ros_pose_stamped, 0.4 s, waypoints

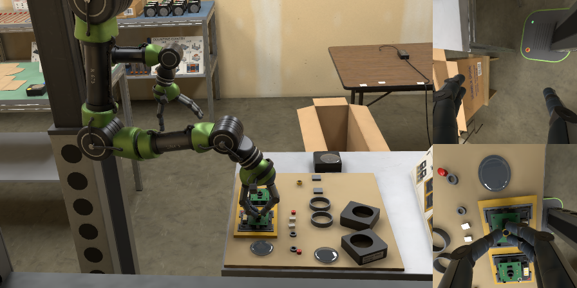R 425 -265 989, 1 0 -100, -100 0 -1, 4, tips 0 -12 144, 12 9 146, -12 9 146. L 136 220 1031, 34 0 -94, -94 0 -34, 126, tips 0 75 145, 12 -74 147, -12 -74 147. Base. Camera 489 -1396 1762, -13 88 -45, 99 11 -6
right_pose: {position: {x: 0.4252, y: -0.2649, z: 0.9891}, orientation: {x: -0.707, y: 0.707, z: -0.002, w: 0.003}}
right_gripper: {position: 0.0041}
right_thumb: {thumb_x: 0.0000, thumb_y: -0.0119, thumb_z: 0.1440}
right_index: {index_x: 0.0115, index_y: 0.0093, index_z: 0.1459}
right_middle: {middle_x: -0.0115, middle_y: 0.0093, middle_z: 0.1459}
left_pose: {position: {x: 0.1361, y: 0.2203, z: 1.0312}, orientation: {x: -0.696, y: 0.697, z: -0.122, w: 0.120}}
left_gripper: {position: 0.1261}
left_thumb: {thumb_x: 0.0000, thumb_y: 0.0752, thumb_z: 0.1454}
left_index: {index_x: 0.0115, index_y: -0.0741, index_z: 0.1465}
left_middle: {middle_x: -0.0115, middle_y: -0.0741, middle_z: 0.1465}
base: {forward: 0.0000, left: 0.0000, turn_left: 0.000}

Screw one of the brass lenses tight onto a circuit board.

right_pose: {position: {x: 0.4247, y: -0.2641, z: 0.9894}, orientation: {x: -0.902, y: 0.432, z: -0.001, w: 0.002}}
right_gripper: {position: 0.0059}
right_thumb: {thumb_x: 0.0000, thumb_y: -0.0133, thumb_z: 0.1440}
right_index: {index_x: 0.0115, index_y: 0.0109, index_z: 0.1459}
right_middle: {middle_x: -0.0115, middle_y: 0.0106, middle_z: 0.1458}
left_pose: {position: {x: 0.1358, y: 0.2203, z: 1.0312}, orientation: {x: -0.696, y: 0.697, z: -0.122, w: 0.120}}
base: {forward: 0.0003, left: 0.0003, turn_left: 0.000}
